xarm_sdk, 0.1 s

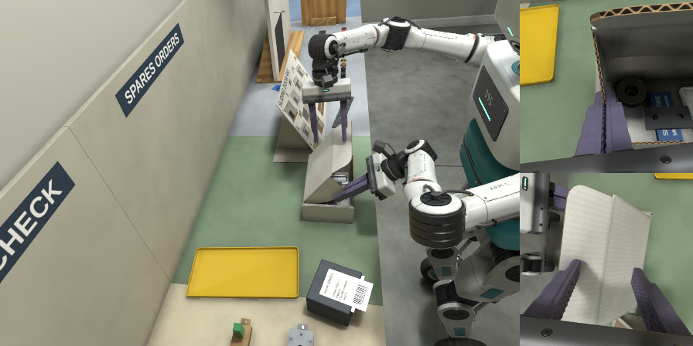R 525 -7 248, -8 21 -97, 100 -1 -8, 69. L 496 102 110, 77 2 -64, 7 -100 5, 2. Base. Camera 499 795 891, 23 -69 -69, -97 -18 -14
right.set_servo_cartesian([525.3, -6.6, 248.1, -175.2, -12.0, 88.6])
right.set_gripper_position(460)
left.set_servo_cartesian([496.2, 102.1, 110.1, 175.3, -50.3, 7.6])
left.set_gripper_position(13)
base.move(0.0, 0.0, 0.0)

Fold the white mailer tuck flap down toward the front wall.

right.set_servo_cartesian([511.9, -7.2, 229.1, -175.7, -12.0, 89.2])
right.set_gripper_position(463)
left.set_servo_cartesian([497.2, 101.9, 110.4, 175.4, -49.7, 7.6])
left.set_gripper_position(3)
base.move(0.2, 0.0, 0.0)
